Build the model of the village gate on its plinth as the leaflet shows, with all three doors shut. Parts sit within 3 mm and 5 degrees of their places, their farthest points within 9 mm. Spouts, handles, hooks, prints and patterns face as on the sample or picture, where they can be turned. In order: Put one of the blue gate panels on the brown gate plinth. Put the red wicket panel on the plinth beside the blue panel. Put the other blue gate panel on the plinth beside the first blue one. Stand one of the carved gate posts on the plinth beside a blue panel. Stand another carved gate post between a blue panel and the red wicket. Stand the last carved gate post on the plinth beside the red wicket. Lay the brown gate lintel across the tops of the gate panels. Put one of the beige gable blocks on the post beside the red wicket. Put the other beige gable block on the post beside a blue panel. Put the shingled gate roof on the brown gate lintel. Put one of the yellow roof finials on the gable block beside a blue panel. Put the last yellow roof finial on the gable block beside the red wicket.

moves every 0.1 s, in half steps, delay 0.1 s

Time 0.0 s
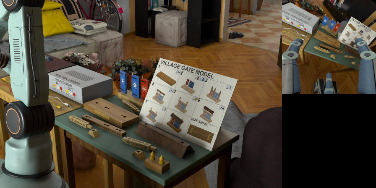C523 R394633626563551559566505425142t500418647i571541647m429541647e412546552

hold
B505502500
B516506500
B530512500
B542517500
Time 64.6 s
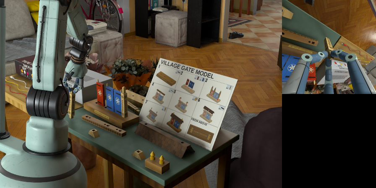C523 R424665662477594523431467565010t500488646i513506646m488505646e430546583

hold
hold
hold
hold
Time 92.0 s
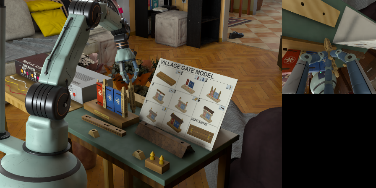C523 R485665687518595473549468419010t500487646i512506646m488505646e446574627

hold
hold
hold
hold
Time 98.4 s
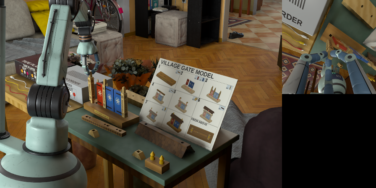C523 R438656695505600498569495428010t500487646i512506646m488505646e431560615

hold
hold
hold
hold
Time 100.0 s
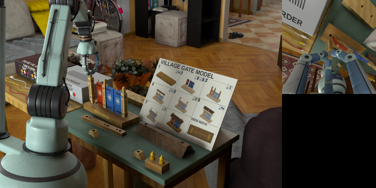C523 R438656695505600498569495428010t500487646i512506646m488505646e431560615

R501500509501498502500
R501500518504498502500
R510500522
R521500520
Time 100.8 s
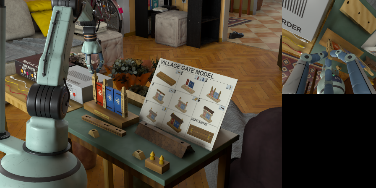C523 R443657700504600499570497428010t500487646i512506646m488505646e432563619

hold
hold
hold
hold
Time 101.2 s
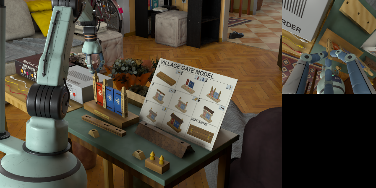C523 R443657700504600499570497428010t500487646i512506646m488505646e432563619

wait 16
R500504500502500503500
R502506499501500506500
R502506499
R500506500501500502500
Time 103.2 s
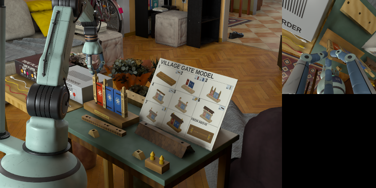C523 R443657700502600500570499428010t500487646i512506647m488505646e433563619

R499508498
R499506498
R500504500
hold
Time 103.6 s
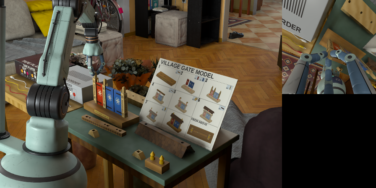C523 R443659699501600501570499428010t500487646i512506646m488505646e433563619

hold
hold
hold
R500510500
R500518500501498502500
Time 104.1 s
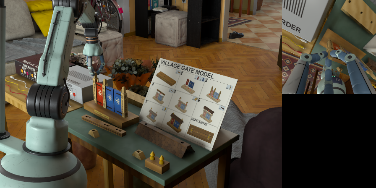C523 R443660700501600501570500429010t500487646i512505646m488505646e433563619

R501524502m503500499
R501524502
R500524500i497500499
R499526498
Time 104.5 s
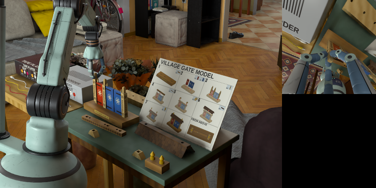C523 R443664700501600501570500429009t500487646i512504646m488504645e434564620

R500530500
R500530500
R500524500
hold
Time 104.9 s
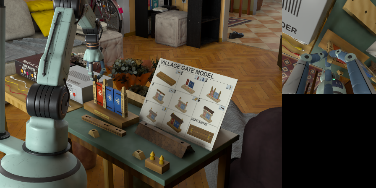C523 R443666700501600502570500429009t500487645i512504645m488503644e434565621

hold
R500512500i498502501m502502501
R500502500500500500500t500497500i501503501m500504501
R500500500t500495501i504505502m497505502
R500500500t500495501m496505501
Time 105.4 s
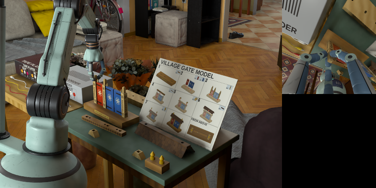C523 R443666700501600501570500429014t500484646i513507646m487506646e434565620

R502496499i504504501m496504501
R502492499i504503501m496504501
R500492500i502502500m498501500
Ri500501500m500500501
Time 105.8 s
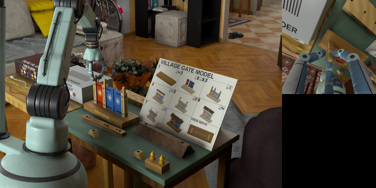C523 R443664700501600501570500429022t500482646i517510647m483510646e434564620

Ri499500500m501499500
hold
R500498500t500494500i505502500m495503500
R499482498t500486500i512506500m488507500
R500468496500498500500t500487500
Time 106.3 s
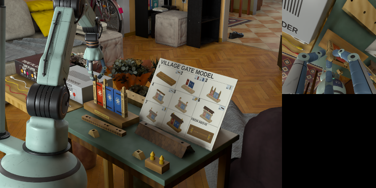C523 R443663700501600502570500429031t500476647i520512647m480512647e434564619

R498468480504492500500
R498476460510484497500
R496488437517468493500
R495502422524450489500
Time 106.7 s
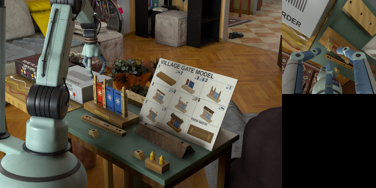C523 R443658690504599512583504444048t500468647i528516647m472516647e432556608

R497514414525436483500
R501524409523428480500
R508538414513424479500
R516550424503420477500
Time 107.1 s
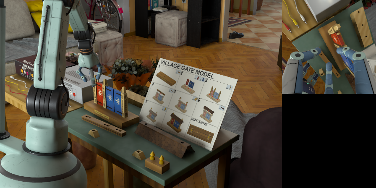C523 R443662673507596528599496488049t500468647i528516647m472516647e431548588

R520562435491418480500
R524568442478420482500
R530574448469424490500
R531574454466430497500
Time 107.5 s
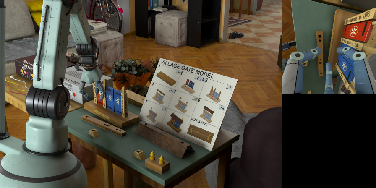C523 R450679659503599516584488553049t500468647i528516647m472516647e433549593

R529570462468442500500
R523566468473454502500
R515554478485474502500
R509542488496490500500
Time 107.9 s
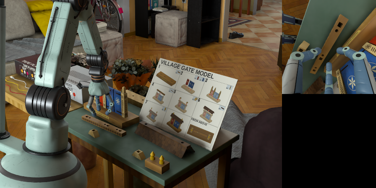C523 R454692653500600501566499575049t500468647i528516647m472516647e439556605

R504522495
R502508499
R500500500
hold
hold
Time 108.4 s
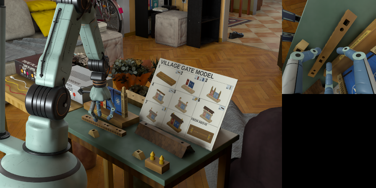C523 R454695652500600501566499575049t500468647i528516647m472516647e440557607

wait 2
R501514502
R500526504
R500534504500502500500
R501534502
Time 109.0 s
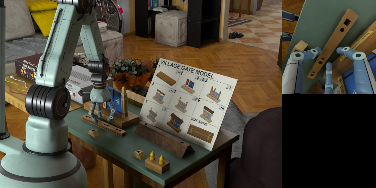C523 R454698652500600501566499575049t500468647i528516647m472516647e442560611

R502522499
hold
hold
hold
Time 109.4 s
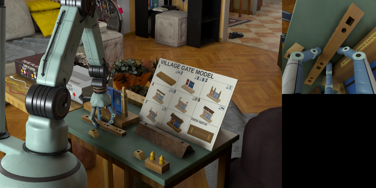C523 R455702652500600501566499575049t500468647i528516647m472516647e443562613

Rt500511500i490495500m510494500
Rt500503499i496498499m504497499
Rt500503500i496498500m504498500
Rt500499500i495497500m500500499
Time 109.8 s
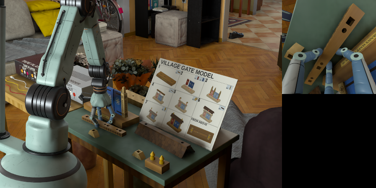C523 R455702652500600501566499575040t500471647i523514647m476514647e442562613

Ri496497500
Rt500501499i499499499m501499499
Rt500507498i495496497m507496498
Rt500511496i490493495m512493496
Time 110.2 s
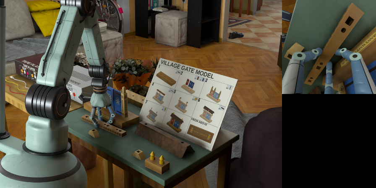C523 R455702652500600501566499575035t500472646i521513646m479513646e442562613

Rt500513495i487491493m514491494
Ri489491494m510492495
Rt500513495i491491495m508492496
Rt500512496i493491497m506491497
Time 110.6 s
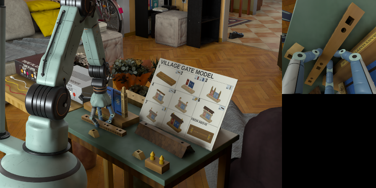C523 R455702652500600501566499575029t500473646i517512644m483512645e442562613

hold
hold
hold
R500480500500498500500i491492495m509493495
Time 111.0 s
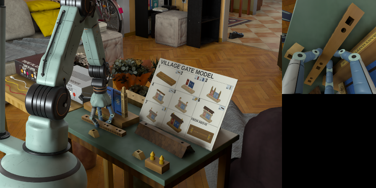C523 R455702652500600501566499575029t500472646i516512645m483512645e442562613

R498458501500494500500
R500432500500482500500
R500408500500470500500
R500390500500456500500
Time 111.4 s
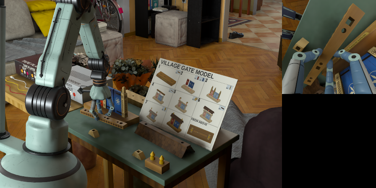C523 R455688653501600502556498583028t500472646i515512645m485512644e438554603

R500380500500446500500
R500380500498442501500m506493496
R498382501498440501500
R498388501500438500500
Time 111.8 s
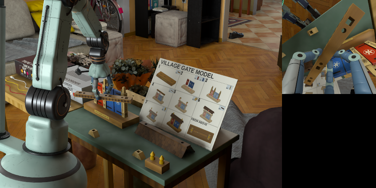C523 R454662652500600502517498599028t500472646i515512645m485512644e432547585

R500394500500438500500m505492497
R501400502498440501500
R502404503498440501500i493491495
R504406507500438500500
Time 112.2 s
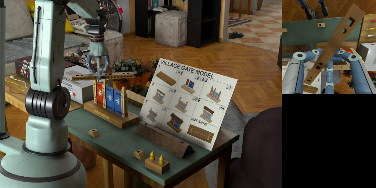C523 R455639653500600502471498596028t500472646i515512645m485511644e428545575

R502412508500440500500
R503416510499440498500i495491496
R505420513499440498500
R508424518500440500500
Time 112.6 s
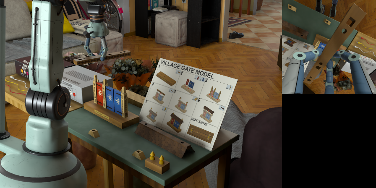C523 R456618655500600501427499569027t500472647i515511644m485511644e427544572

R509430523500440500500
R513440531500440500500
R518454543500438500500
R522482554500442500500i495490496m505492497
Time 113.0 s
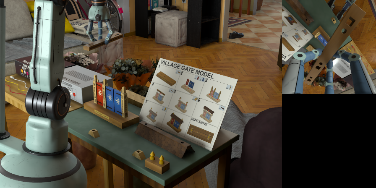C523 R458607661500600501406500534027t500472647i515511644m485511644e429545578

R524508562500444500500
R522536554502442499500
R517558541502440499500
R511578526502440499500
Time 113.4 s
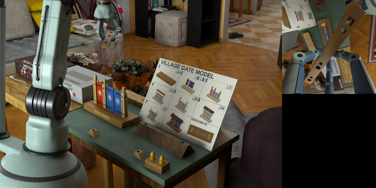C523 R463613673500600501400500491027t500472647i515511644m485511644e433549590

R507596517502440499500
R504610507502442499500
R501620502502444499500
R499612498502452499500
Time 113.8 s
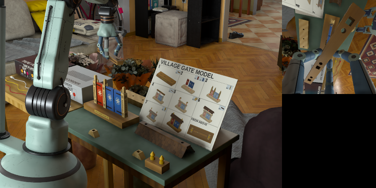C523 R464637675500600501414501449027t500472647i515511644m485511644e435551595

R499598498502462499500t500514495i496490497m504492497
R499576498500476500500
R500550500500490500500
R500524500
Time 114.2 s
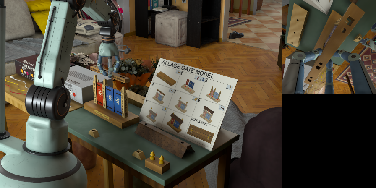C523 R464654675500600501426501433028t500472647i516511645m485511644e437553600

hold
hold
Rm503492497
R500500500
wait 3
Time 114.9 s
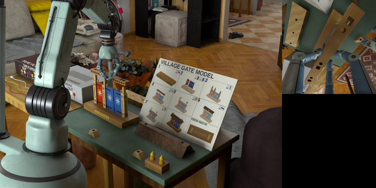C523 R464655675500600501426501433028t500472647i516511645m485511644e437553601

R499502498502498499500
R498506497502498496500i496490496m502491497
R497508495504500495500
R497510495505500497500
R497510495505500497500
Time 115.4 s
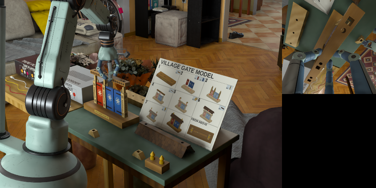C523 R463657675503600504426504433028t500472647i515511645m485510644e437552599

R501510497
R502510499
R500510500
R500508500
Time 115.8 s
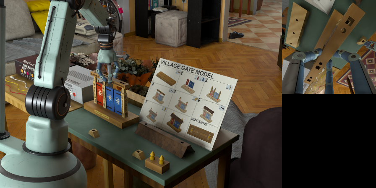C523 R463659674504600505426506433028t500472647i515511645m485510644e437552599

R500510500t500515494i497490497m501492498
R498512501
R498508501
R500508500
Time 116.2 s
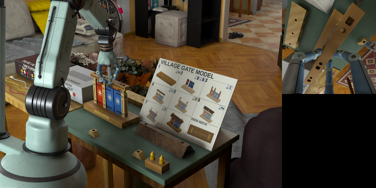C523 R463661674503600505426506433028t500472647i515511645m485510644e437553600

R500510500500502500500
R500510500
R500510500
R500510500
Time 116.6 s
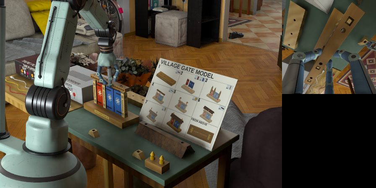C523 R463663674504600505426506433028t500472647i516511645m485510644e437553601

R500512500
R499498503
Rt500514495i491494495m507494496
hold
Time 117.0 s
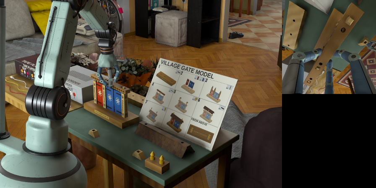C523 R463663674504600505426506433028t500471647i516510645m485510644e437553601

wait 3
Rt500507498i496496498m503496498
Rt500501500i500499500m500499500
Rt500498500i502501500m498501500
Rt500496500i504502500m496502500
hold
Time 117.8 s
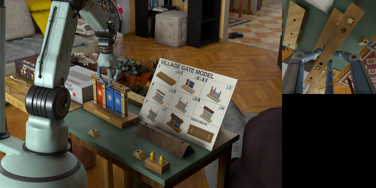C523 R463663674504600505426506433031t500469647i515513644m484513644e437553601

hold
Rt500502499i506502501m495502501
Rt500502500i507502502m494502502
Ri507501502m493501502
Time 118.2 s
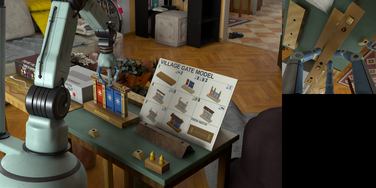C523 R463663674504600505426506433039t500469646i521515645m479515645e437553601

hold
R500494500
R500480500
R500468500
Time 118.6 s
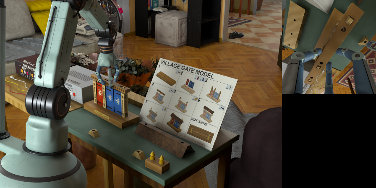C523 R463661674503600505426506433043t500469647i525515646m475515646e437553600

R500462500
R500470500
R500486500i501500501
Rm499501501
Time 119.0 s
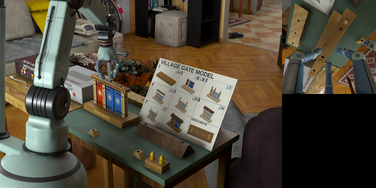C523 R463655674504600505426506433043t500469647i525515646m475515646e436552597

R500500500i501500500
hold
R496500505t500511500i490494500m509494500
R489502513t500513500i489494500m511493500
R484502521t500513500i489494500m511493500
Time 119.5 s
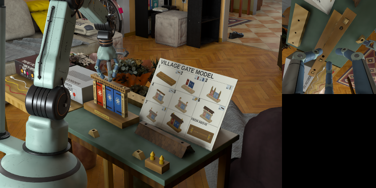C523 R462655676504600505426506433026t500480647i518510647m481511647e436552598

R483502523t500502499i497498499m503498499
R482502522t500505498i493496497m507496497
R482502522t500502499i498499499m502499499
R481500523t500505499i495497498m506497498
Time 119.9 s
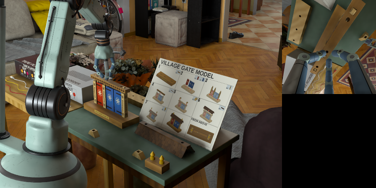C523 R458655680504600505426506433014t500484646i513507645m487507645e436553602

R481502523t500506498i493496497m508496497
R482502524t500507497i491495496m509495496
R482502524t500500501i501501502m499500502
R483500523i503502502m497502502
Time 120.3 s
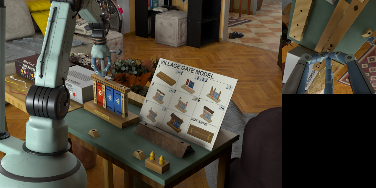C523 R454656686504600505426506433002t500490644i507504643m493504643e435555605

R482502522t500497503i504502503m496502503
R481504520t500500501i499499500m501500500
R487510517t500500501i501501501m499501501
R493516511
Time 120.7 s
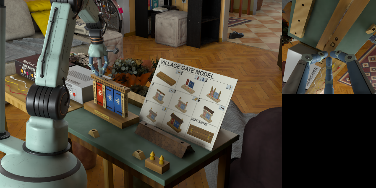C523 R451657690503600505426506433007t500488647i510506646m490506646e435557609

R498518504
R500520500
R500524500m499500501
R500530500t500499500m498500501
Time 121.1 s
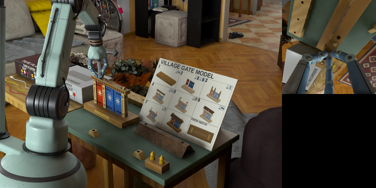C523 R450660690503600506426507433008t500488647i511507646m490507646e435558610

R500536500i501500501
R500532500m498500501
Ri502500502m498500502
R502528499497500499500t500501500i501500501m500499501
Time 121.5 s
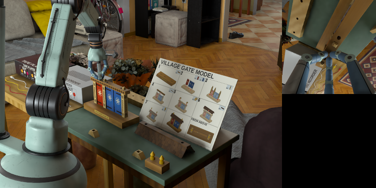C523 R450661691503600506426507433007t500488646i509506645m490506645e435558611

Rt500504498i497498498m504497498
Rt500508497i493496496m508495496
R501530497t500507497
R499532494i495497498
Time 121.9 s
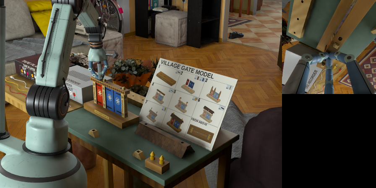C523 R451662691504600507426508433000t500492643i506504643m494504643e435558611

R497534495
hold
hold
R498498497498500501500
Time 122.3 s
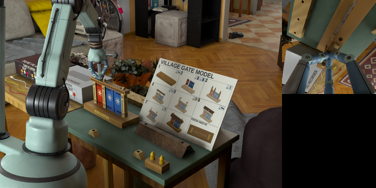C523 R450662691505600507426508433000t500492643i506504643m494504643e435558611

R500468496500498500500
R501460486503488494500
R499470466502476487500i495497497m505497497
R497488451501462481500t500497502i503502502m497502502
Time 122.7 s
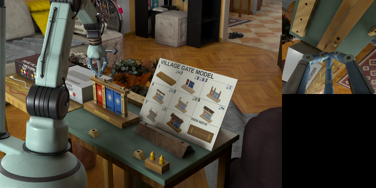C523 R450656687509599508433512427000t500492644i506504643m493504643e433555605

R498498464500470484500t500500501i499499500m501500500
R499500487499488494500t500504498i495497497m505497497
Rt500498501i503502502m497502502
hold
